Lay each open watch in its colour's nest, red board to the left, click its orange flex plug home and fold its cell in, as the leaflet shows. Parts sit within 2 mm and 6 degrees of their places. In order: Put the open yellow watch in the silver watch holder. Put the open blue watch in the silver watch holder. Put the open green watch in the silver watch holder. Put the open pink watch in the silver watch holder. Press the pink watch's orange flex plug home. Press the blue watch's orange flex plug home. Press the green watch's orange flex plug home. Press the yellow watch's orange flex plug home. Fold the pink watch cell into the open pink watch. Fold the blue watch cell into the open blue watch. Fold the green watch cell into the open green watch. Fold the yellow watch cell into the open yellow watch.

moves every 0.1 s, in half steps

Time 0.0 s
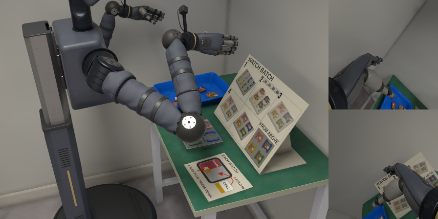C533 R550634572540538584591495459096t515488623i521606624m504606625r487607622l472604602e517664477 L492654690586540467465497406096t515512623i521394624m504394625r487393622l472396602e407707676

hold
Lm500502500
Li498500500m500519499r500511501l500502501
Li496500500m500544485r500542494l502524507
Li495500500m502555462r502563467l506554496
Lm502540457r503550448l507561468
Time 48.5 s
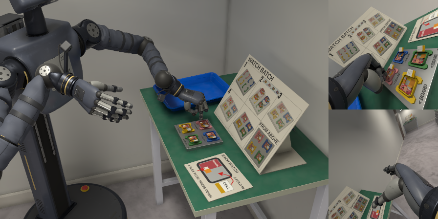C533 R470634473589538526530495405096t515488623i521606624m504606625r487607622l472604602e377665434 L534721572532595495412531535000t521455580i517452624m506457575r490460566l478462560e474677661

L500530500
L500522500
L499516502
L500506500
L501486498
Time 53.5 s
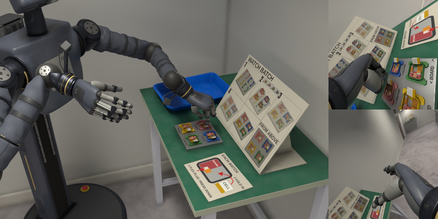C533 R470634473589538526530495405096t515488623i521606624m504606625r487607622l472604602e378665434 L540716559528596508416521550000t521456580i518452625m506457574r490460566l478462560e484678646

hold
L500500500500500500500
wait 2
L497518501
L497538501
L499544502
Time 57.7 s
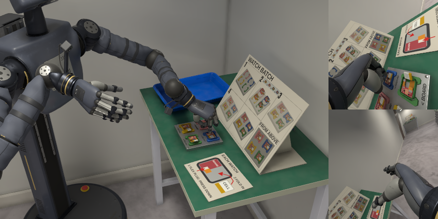C533 R470634473589538526530495405096t515488623i521606624m504606625r487607622l472604602e377665434 L539718546528596508416521550000t521456580i518452625m506457574r490460566l478462560e487682633

L437492442
L439504442
L458522463
L480536486
L493526506
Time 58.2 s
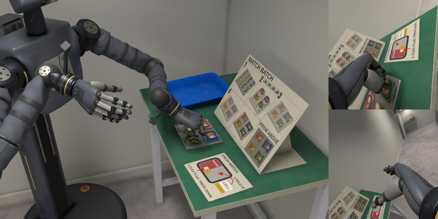C533 R470634473589538526530495405096t515488623i521606624m504606625r487607622l472604602e377664434 L527720534528596508416521550000t521456580i518452625m506457574r490460566l478462560e485688624

L495506515
L494492522
L492492527
L493500530e499490530
L492508527
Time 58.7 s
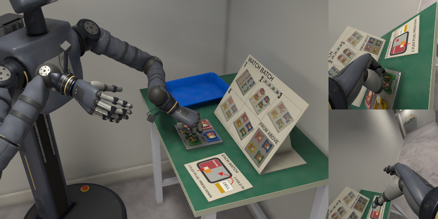C533 R470634473589538526530495405096t515488623i521606624m504606625r487607622l472604602e377664434 L525722540528596508416521550000t521456580i518452625m506457574r490460566l478462560e484687630

L496514518
L498518510
L497512505
L499504502
hold
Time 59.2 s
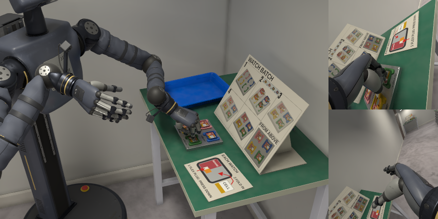C533 R470634473589538526530495405096t515488623i521606624m504606625r487607622l472604602e377664434 L524724543529596508416521550000t521455580i518451625m506457574r490460566l478462560e483688633

hold
L499480506i499501500
L496460514
L491462533
L484484552
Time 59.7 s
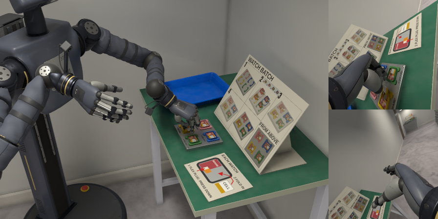C533 R470634473589538527530495405096t515488623i521606624m504606625r487607622l472604602e377664434 L523718548528596508416521550000t521455580i517452624m506457574r490460566l478462560e484685636

L487512547
L492534527
L497536512
L498524508
L496504514
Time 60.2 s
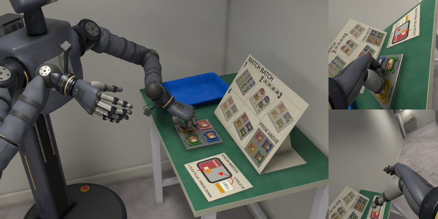C533 R470634473589538526530495405096t515488623i521606624m504606625r487607622l472604602e377664434 L521725554528596508416521550000t521455580i517452624m506457574r490460566l478462560e480686644

L493486519
L493482523
L494488526e499480526
L494498528
L493506525i500501500
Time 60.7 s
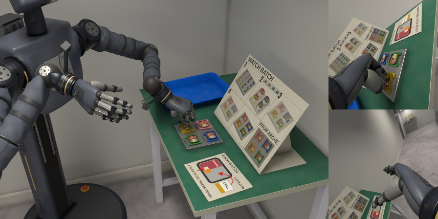C533 R470634473589538526530495405096t515488623i521606624m504606625r487607622l472604602e377664434 L519722560528596508416521550000t521455580i517452625m506457574r490460566l478462560e479682650

L493514519
L496518514i500501500
L497512505
L500502500i500499500
L502484501
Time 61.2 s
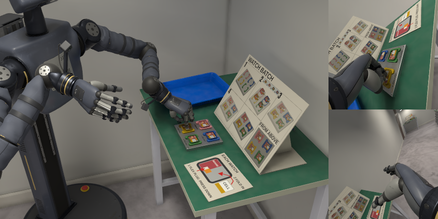C533 R470634473589538526530495405096t515488623i521606624m504606625r487607622l472604602e377664434 L518724563528596508416521550000t521455580i517452624m506457574r490460566l478462560e478681653

L504460506497496501500i500501500
L518438524488484501500i500500501
L531430541478470501500i500501500
L542440553472460502500i500501500
L545456559472456502500i500499500e491470533
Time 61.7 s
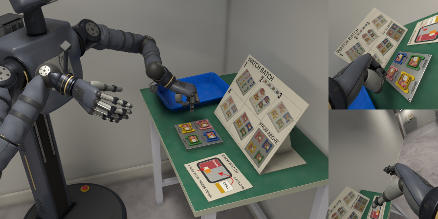C533 R470634473589538527530495405096t515488623i521606624m504606625r487607622l472604602e377664434 L526709573526597498406526524000t521456580i517453624m506457574r490460566l478462560e477675659

L538470547477464502500i500499500
L524480529484476501500
L511490514493488501500
Li500498501
hold
